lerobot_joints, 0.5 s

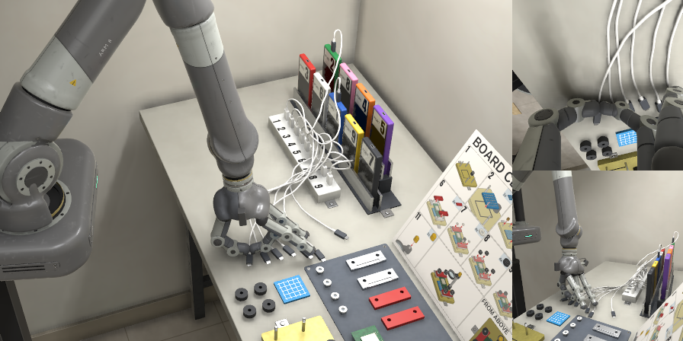R joints -37 41 -17 130 3 11 18, 451 102 4, 10 -14 -98, 99 -2 10, 0, tips 0 -8 157, 30 118 163, 0 11 159, -30 126 156. Torso joints 843. Base. Camera 361 -1024 1251, 7 74 -67, 100 -9 1
{"j1.pos": -37.1, "j2.pos": 40.6, "j3.pos": -16.8, "j4.pos": 129.7, "j5.pos": 3.2, "j6.pos": 10.5, "j7.pos": 17.6, "grip.pos": 0, "thumb_x.pos": 0.0, "thumb_y.pos": -8.5, "thumb_z.pos": 157.0, "index_x.pos": 30.3, "index_y.pos": 117.5, "index_z.pos": 163.2, "middle_x.pos": 0.0, "middle_y.pos": 10.7, "middle_z.pos": 159.1, "ring_x.pos": -30.3, "ring_y.pos": 125.6, "ring_z.pos": 155.8, "t1.pos": 843.4, "forward.pos": 0.0, "left.pos": 0.0, "turn_left.pos": 0.0}

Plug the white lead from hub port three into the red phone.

{"j1.pos": -35.0, "j2.pos": 35.4, "j3.pos": -15.0, "j4.pos": 132.3, "j5.pos": 4.9, "j6.pos": 8.9, "j7.pos": 18.3, "grip.pos": 0, "thumb_x.pos": 0.0, "thumb_y.pos": 9.1, "thumb_z.pos": 144.2, "index_x.pos": 30.3, "index_y.pos": 122.7, "index_z.pos": 158.6, "middle_x.pos": 0.0, "middle_y.pos": -17.4, "middle_z.pos": 138.2, "ring_x.pos": -30.3, "ring_y.pos": 126.0, "ring_z.pos": 155.4, "t1.pos": 843.5, "forward.pos": 0.0, "left.pos": 0.0, "turn_left.pos": 0.0}
